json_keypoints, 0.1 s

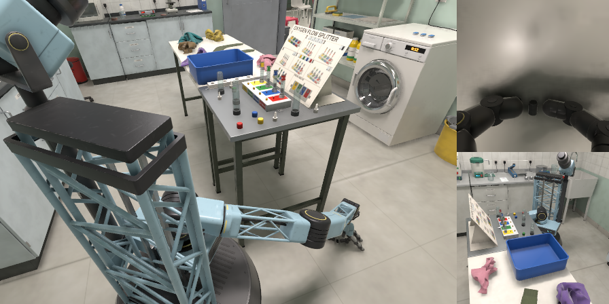R 639 -592 3, -3 0 -100, 13 -99 0, 23, tips 0 -25 157, 30 125 157, 0 22 159, -30 125 157. Base. Camera -334 -398 1290, 72 35 -60, 40 -91 -5
{"arm": {"points": [642.9, -591.6, 123.0, 636.0, -570.4, 3.1, 641.5, -613.5, 3.0], "thumb": [0.0, -24.6, 157.3], "index": [30.3, 124.8, 156.8], "middle": [0.0, 22.2, 159.4], "ring": [-30.3, 125.0, 156.6]}, "base": [0.0, 0.0, 0.000]}

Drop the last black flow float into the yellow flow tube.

{"arm": {"points": [643.0, -591.6, 122.6, 636.3, -572.8, 2.7, 641.2, -611.0, 2.7], "thumb": [0.0, -20.4, 157.8], "index": [30.3, 124.9, 156.7], "middle": [0.0, 18.3, 159.7], "ring": [-30.3, 124.7, 156.4]}, "base": [0.0, 0.0, 0.001]}
